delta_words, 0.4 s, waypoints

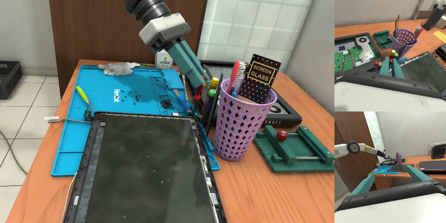R -540 86 94, 83 7 55, 55 -1 -84, 110. L 95 227 492, 67 63 -40, -51 0 -86, 11. Camera 343, 6 54 84, 99 -12 0

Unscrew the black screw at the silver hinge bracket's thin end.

R right 0 tipaway 0 L left 1 down 7 near 1 ccw 12 close 11
